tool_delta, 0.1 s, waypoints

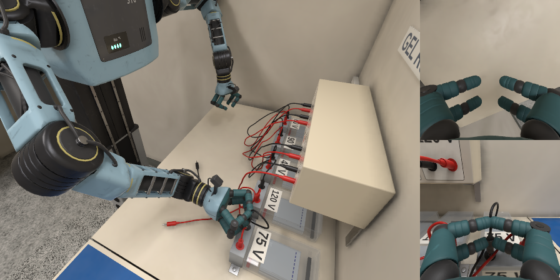R 105 470 274, 89 7 -44, -44 -2 -90, 0, tips 19 -4 107, 19 5 107, -19 10 107, -19 -10 107. L 72 492 840, 13 99 -7, -84 7 -54, 24, tips 19 20 109, 19 -20 109, -19 -21 109, -19 20 109. Base. Camera 580, -1 63 78, 100 2 0

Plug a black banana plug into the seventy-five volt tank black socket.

R497500501t500514486i500480477m500478477r500522477 L500500500500500501501t500501501i500500500m500499500r500501500 B500500500
